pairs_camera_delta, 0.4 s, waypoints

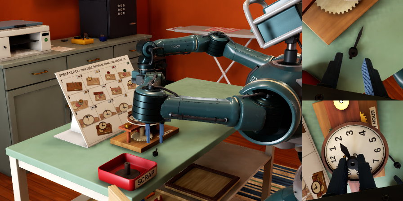R -16 7 1506, 1 95 30, 80 17 -57, 17. L 13 135 1377, 1 95 30, 100 0 -1, 33. Base. Camera 604, 0 -95 -30

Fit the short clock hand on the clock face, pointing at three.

R: position x=-4 y=+10 z=-5 rotation rx=-0.1 ry=+0.2 rz=+0.3 grip=-17 | L: position x=+2 y=+12 z=+2 rotation rx=+0.1 ry=+4.1 rz=+1.4 | base forward=+0 left=+0 turn_left=+0.0
